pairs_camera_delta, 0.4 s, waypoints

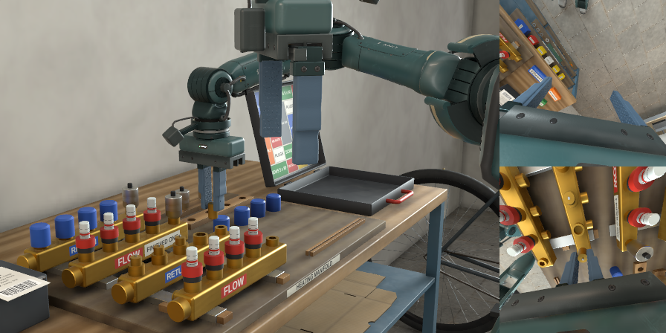R -66 64 1212, 1 97 24, -84 -13 53, 17. L 33 -28 617, 0 97 24, 21 23 -95, 110. Base. Camera 480, 0 -97 -24

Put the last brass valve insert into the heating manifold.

R: position x=-21 y=+6 z=-33 rotation rx=+0.2 ry=-0.3 rz=+0.3 grip=-3 | L: position x=+0 y=+0 z=+0 | base forward=+0 left=+0 turn_left=+0.0
